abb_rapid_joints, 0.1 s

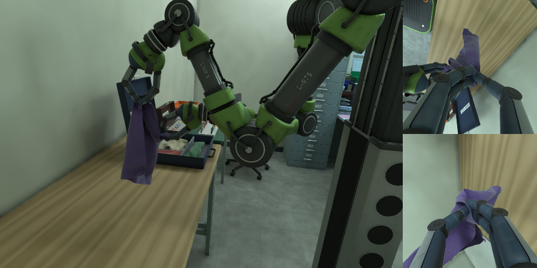R joints -39 -11 116 -71 -37 -117, 539 -12 1085, 78 4 -62, -62 -9 -78, 0, tips 0 -6 145, 12 3 147, -12 1 147. L joints -15 21 128 -17 -101 -150, 562 109 1225, 22 -18 -96, 92 36 14, 0, tips 0 16 143, 12 1 145, -12 2 144. Torso joints 745. Base. Camera 291 768 1356, 14 -94 -31, -99 -16 5
T_ROB_R: MoveAbsJ [-39.3,-10.6,116.4,-70.8,-36.8,-117.4], vmax, fine, tool0;
T_ROB_R: g_MoveTo 0.0;
T_ROB_R: Set_thumb [0.0,-6.2,145.5];
T_ROB_R: Set_index [11.5,2.9,146.8];
T_ROB_R: Set_middle [-11.5,0.7,146.6];
T_ROB_L: MoveAbsJ [-14.8,21.5,128.5,-16.7,-101.3,-150.3], vmax, fine, tool0;
T_ROB_L: g_MoveTo 0.0;
T_ROB_L: Set_thumb [0.0,16.0,143.0];
T_ROB_L: Set_index [11.5,1.1,144.7];
T_ROB_L: Set_middle [-11.5,1.6,144.0];
Set_torso [745.4];
Set_base [0.0,0.0,0.0];

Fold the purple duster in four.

T_ROB_R: MoveAbsJ [-36.6,-10.0,121.8,-54.1,-42.2,-132.2], vmax, fine, tool0;
T_ROB_R: g_MoveTo 0.3;
T_ROB_R: Set_thumb [0.0,24.4,125.4];
T_ROB_R: Set_index [11.5,-22.5,132.4];
T_ROB_R: Set_middle [-11.5,-23.1,131.8];
T_ROB_L: MoveAbsJ [-14.7,20.8,128.7,-16.0,-102.1,-152.8], vmax, fine, tool0;
T_ROB_L: Set_thumb [0.0,-9.0,129.6];
T_ROB_L: Set_index [11.5,21.1,132.7];
T_ROB_L: Set_middle [-11.5,19.1,133.4];
Set_base [-0.1,0.1,0.0];
